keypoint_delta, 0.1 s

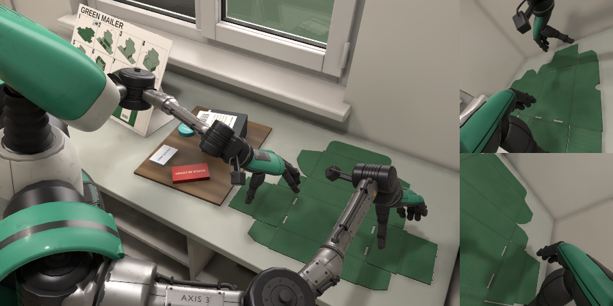R 370 748 602, 20 95 -24, 67 5 74, 96, tips 15 -12 123, 21 106 124, 4 106 125, -13 107 122, -28 104 102. L 109 747 704, 13 99 3, -97 14 -22, 96, tips 15 12 123, 21 -106 124, 4 -106 125, -13 -107 122, -28 -104 102. Base. Camera 1618, 1 66 75, 100 -1 0

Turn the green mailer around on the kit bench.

R516532520501496495512494485t500500500 L499537498499501500499501500 B500500500
